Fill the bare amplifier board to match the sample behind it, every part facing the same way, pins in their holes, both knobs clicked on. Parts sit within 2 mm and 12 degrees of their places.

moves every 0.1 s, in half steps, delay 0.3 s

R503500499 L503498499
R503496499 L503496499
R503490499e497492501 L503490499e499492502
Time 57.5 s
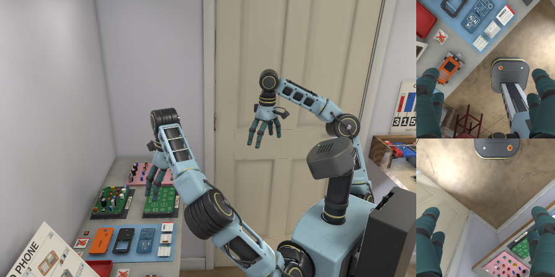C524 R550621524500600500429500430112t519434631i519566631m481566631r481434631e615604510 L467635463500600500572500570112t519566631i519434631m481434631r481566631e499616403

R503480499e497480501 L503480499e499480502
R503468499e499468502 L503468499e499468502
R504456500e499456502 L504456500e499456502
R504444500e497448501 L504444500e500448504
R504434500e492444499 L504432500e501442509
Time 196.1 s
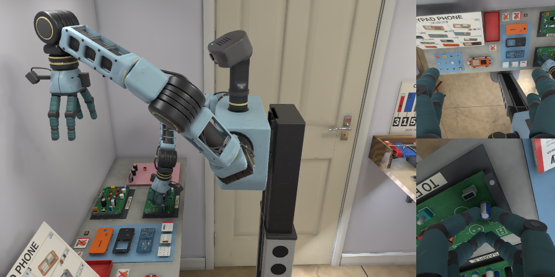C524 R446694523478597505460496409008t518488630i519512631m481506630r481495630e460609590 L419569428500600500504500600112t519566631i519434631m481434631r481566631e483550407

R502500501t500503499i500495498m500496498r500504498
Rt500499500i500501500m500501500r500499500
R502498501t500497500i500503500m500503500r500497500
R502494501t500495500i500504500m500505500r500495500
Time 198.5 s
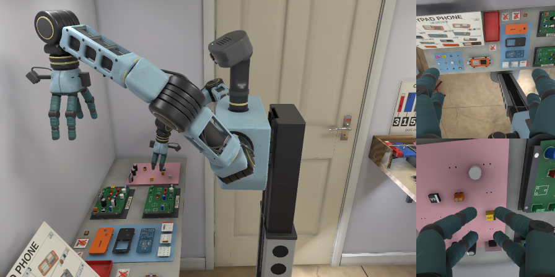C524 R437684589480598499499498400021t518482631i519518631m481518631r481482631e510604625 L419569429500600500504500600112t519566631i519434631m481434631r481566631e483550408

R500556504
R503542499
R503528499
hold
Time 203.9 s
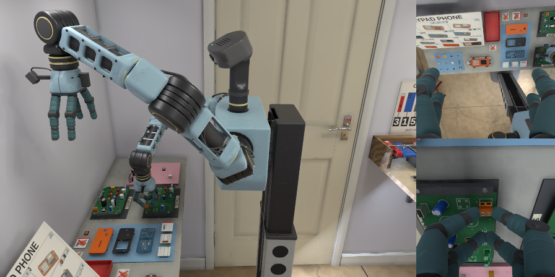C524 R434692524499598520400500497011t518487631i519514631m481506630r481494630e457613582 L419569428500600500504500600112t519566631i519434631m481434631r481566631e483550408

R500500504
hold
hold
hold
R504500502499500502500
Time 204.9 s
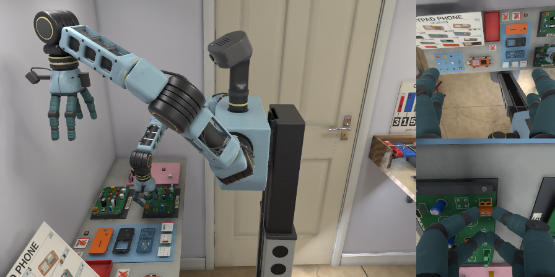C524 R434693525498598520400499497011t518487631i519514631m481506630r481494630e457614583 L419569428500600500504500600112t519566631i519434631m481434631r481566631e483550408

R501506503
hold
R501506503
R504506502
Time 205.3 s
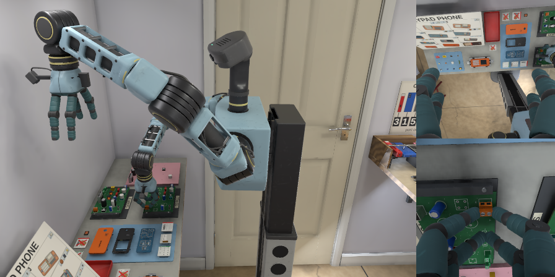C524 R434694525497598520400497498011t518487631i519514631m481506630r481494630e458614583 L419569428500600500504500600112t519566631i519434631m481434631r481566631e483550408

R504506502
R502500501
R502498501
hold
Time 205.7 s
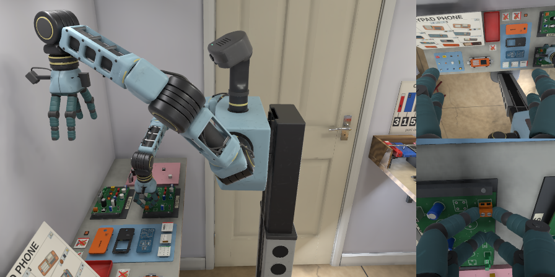C524 R434694525497598520400497498011t518487631i519514631m481506630r481494630e458614583 L419569428500600500504500600112t519566631i519434631m481434631r481566631e483550408

hold
hold
hold
hold
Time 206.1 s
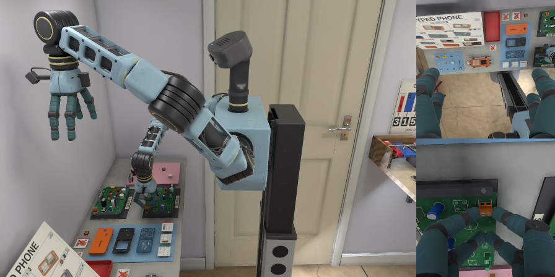C524 R434694525497598520400497498011t518487631i519514631m481506630r481494630e458614583 L419569428500600500504500600112t519566631i519434631m481434631r481566631e483550408

R502500501t500510497i500484494m500487494r500513494
R502502501502500501500t500510496i500483493m500486493r500514493
R504504502
R502506501
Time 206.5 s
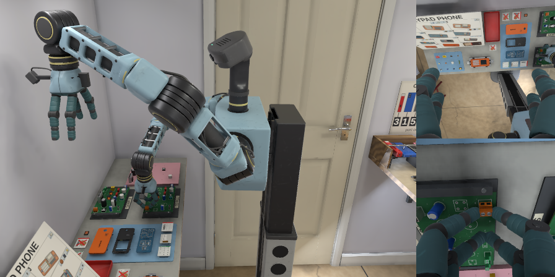C524 R434694525497598520400497498011t518487631i519514631m481506630r481494630e458614583 L419569428500600500504500600112t519566631i519434631m481434631r481566631e483550408

hold
R502504501
hold
hold
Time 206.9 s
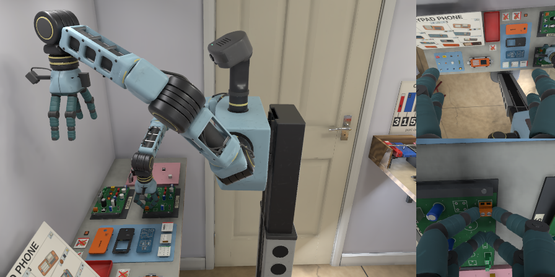C524 R434695525497598520400497498011t518487631i519514631m481505630r481494630e457615583 L419569428500600500504500600112t519566631i519434631m481434631r481566631e483550408

Ri500484493m500487493
R502498501t500505498i500492497m500494497r500506497
Rt500499500i500501500m500501500r500499500
Rt500498500i500502500m500502500r500497500
R502498501t500496500i500504500m500504500r500496500
R504494502t500493500i500507500m500511500r500489500
R503486503500502500500t500493500m500511501
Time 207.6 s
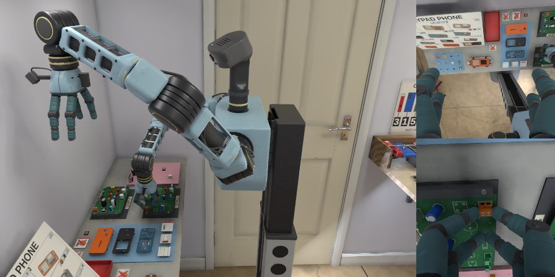C524 R434695525497598520400497498014t518485631i519516631m481507630r481492630e457615583 L419569428500600500504500600112t519566631i519434631m481434631r481566631e483550408

R503470510500508500500t500497500i500502500m500510501r500491501
R503454525502520501500
R502446559504548500500
R502446596506576496500
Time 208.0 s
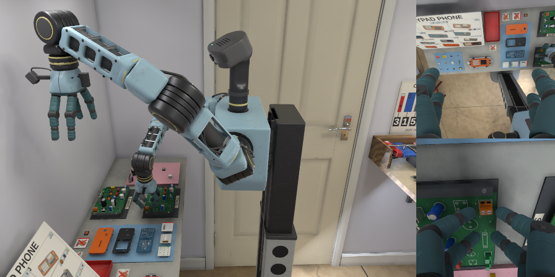C524 R435694525497598521400497499027t518479631i519521631m481517631r481483630e458614583 L419569428500600500504500600112t519566631i519434631m481434631r481566631e483550408

R499458629507598494500r500499500e544478583
R499474651509612493500
R497486661510620491500
R496494665509624489500
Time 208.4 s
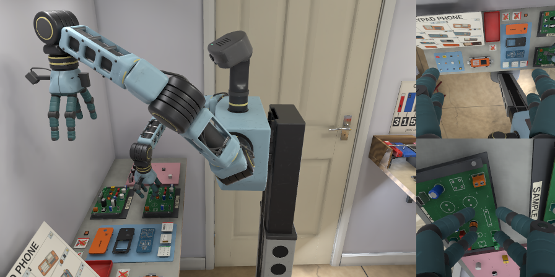C524 R435685540507597522407498537025t518479631i519520631m481520631r481480631e462611592 L419569428500600500504500600112t519566631i519434631m481434631r481566631e483550408

R494496664507624488500
R492500657505620487500
R492506635504608491500e554496548
R495514608501590492500
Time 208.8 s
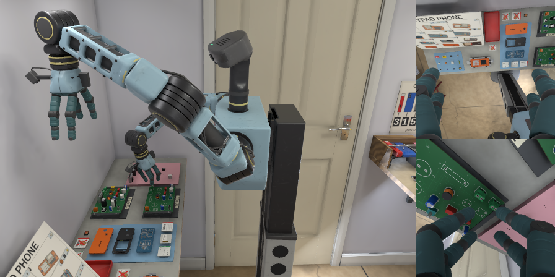C524 R434684564525596515449500586025t518479631i519520631m481520631r481480631e472610606 L419569428500600500504500600112t519566631i519434631m481434631r481566631e483550408

R497530572502560494500
R499546540502534496500
R500556517
R500556504
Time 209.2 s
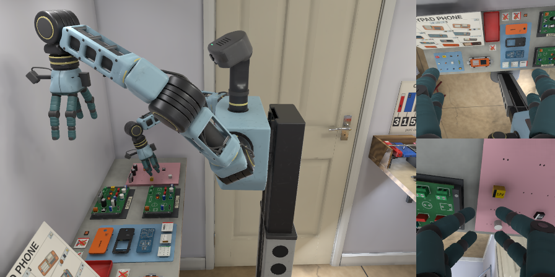C524 R433686580534594502491501600025t518479631i519520631m481520631r481480631e479610612 L419569429500600500504500600112t519566631i519434631m481434631r481566631e483550408

R502542501
R503528499
hold
R503506499
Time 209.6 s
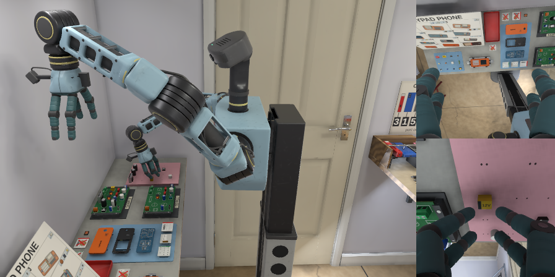C524 R433694582535594501497500600025t518479631i519520631m481520631r481480631e478613611 L419569429500600500504500600112t519566631i519434631m481434631r481566631e483550408

hold
hold
hold
hold
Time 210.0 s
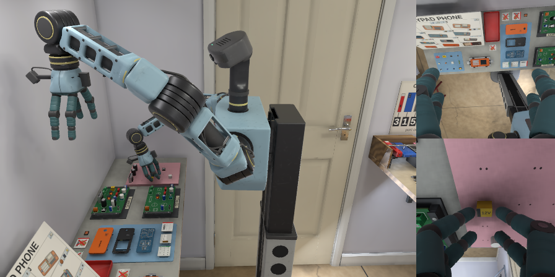C524 R433696582535594501497500600025t518479631i519520631m481520631r481480631e478614610 L419569429500600500504500600112t519566631i519434631m481434631r481566631e483550408

hold
R503498497
hold
R503498497
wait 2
R503500499t500504500i500495500m500495500r500505500
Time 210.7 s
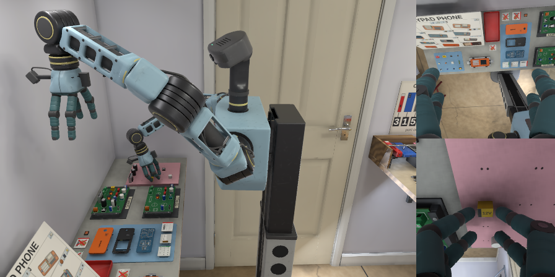C524 R433696581535594501497500600025t518479631i519520631m481520631r481480631e478614610 L419569429500600500504500600112t519566631i519434631m481434631r481566631e483550408

R501502498
Rt500504500i500495500m500495500r500505500
Rt500504500i500495500m500495500r500505500
Rt500504500i500501500m500495500r500505500
Rt500499500m500495500r500505500
Rm500495500r500505500
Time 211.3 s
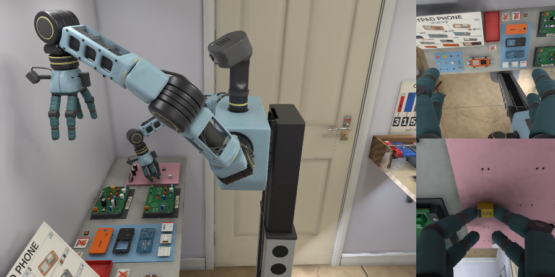C524 R433696581535594501497500600017t518484631i519516631m481515631r481485631e478614610 L419569429500600500504500600112t519566631i519434631m481434631r481566631e483550408

Ri500499500m500495500r500505500
Rm500495500r500505500
Ri500499500m500495500r500505500
Rt500504499i500494498m500495498r500504498
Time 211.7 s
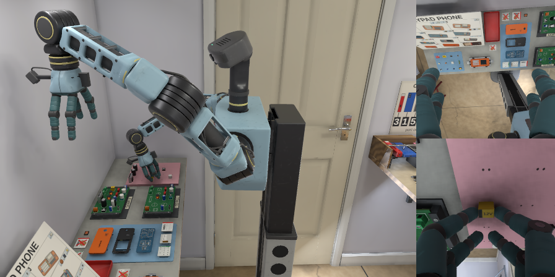C524 R433697581535594501497500600019t518483631i519518631m481510631r481490631e478614610 L419569429500600500504500600112t519566631i519434631m481434631r481566631e483550408

R503498499t500507498i500489496m500491495r500509495
Rt500508497i500487495m500489494r500510494
Rt500508498r500511495
R503494499r500510495
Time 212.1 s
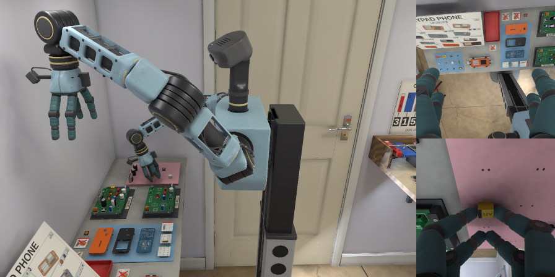C524 R433697581535594501497500600016t518484631i519516631m481506631r481493631e478614610 L419569429500600500504500600112t519566631i519434631m481434631r481566631e483550408

R503486499
R503470499
R507456494t500507497
R516450476
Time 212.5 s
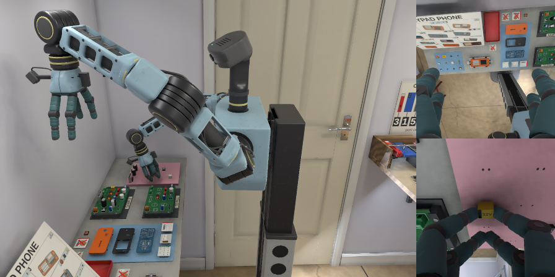C524 R433696581535594501497500600014t518485631i519516631m481506631r481494630e478614610 L419569429500600500504500600112t519566631i519434631m481434631r481566631e483550408

R530452454
R546470419e499486502
R559490397500500500500
R561512393
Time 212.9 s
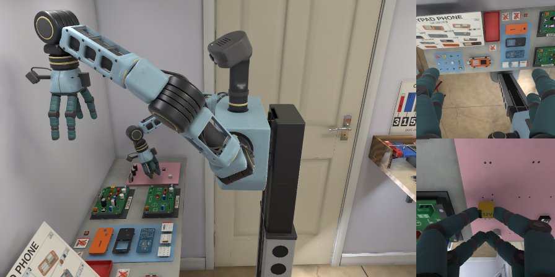C524 R434690580534594501497500600014t518485631i519516631m481506631r481494630e480612612 L419569429500600500504500600112t519566631i519434631m481434631r481566631e483550408

R555524408
R538526438
R522520466
hold
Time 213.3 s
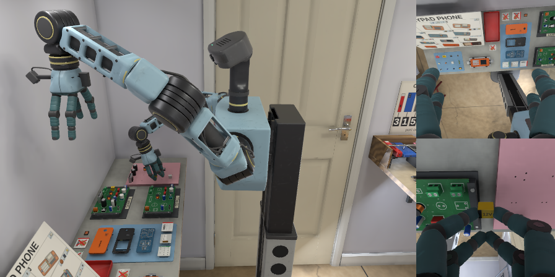C524 R442689565534594502497500600014t518485630i519516631m481506631r481494630e478612611 L419569428500600500504500600112t519566631i519434631m481434631r481566631e483551408

hold
hold
hold
R503500499
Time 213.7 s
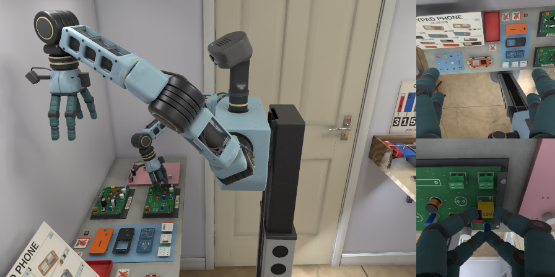C524 R445692559534594501497500600014t518485630i519516631m481506631r481494630e477613610 L419569429500600500504500600112t519566631i519434631m481434631r481566631e483551408

hold
R504504500497500501500
hold
R504506502
R502506501
R503506499
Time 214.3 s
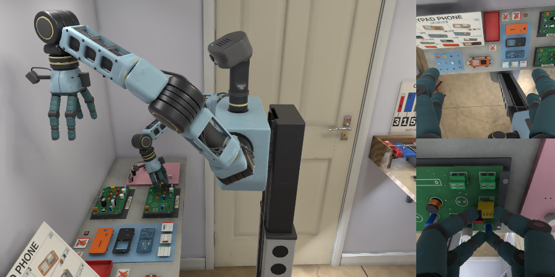C524 R446692559534594500497501600014t518485630i519516631m481506631r481494630e477613610 L419569428500600500504500600112t519566631i519434631m481434631r481566631e483551408

R503506499
hold
R502506501
R502506501
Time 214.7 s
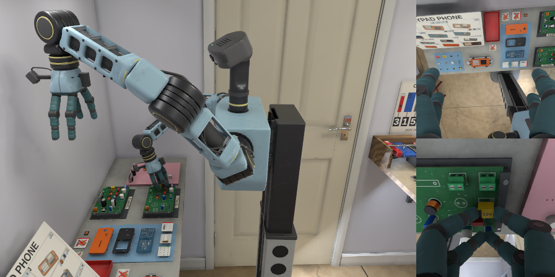C524 R446693559534594500497501600014t518485630i519516631m481506631r481494630e477614610 L419569428500600500504500600112t519566631i519434631m481434631r481566631e483551408

R502508501
R502498501
hold
hold
